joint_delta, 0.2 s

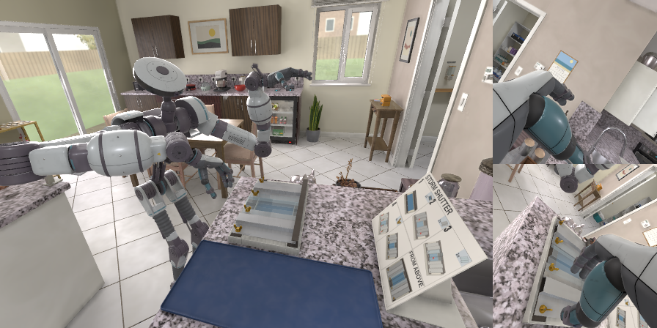R joints 146 69 -118 128 109 -43 -44, 579 -184 225, 37 2 -93, 2 100 3, 66, tips 21 15 153, 33 101 155, 10 101 154. L joints 72 33 8 135 17 -95 83, 654 373 563, 90 -35 -24, -42 -85 -33, 119, tips 21 14 152, 30 -130 154, 6 -130 154. Torso joints 480. Base. Camera 1141 -798 731, -52 74 -44, 83 56 -5

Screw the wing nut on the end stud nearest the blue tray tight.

done
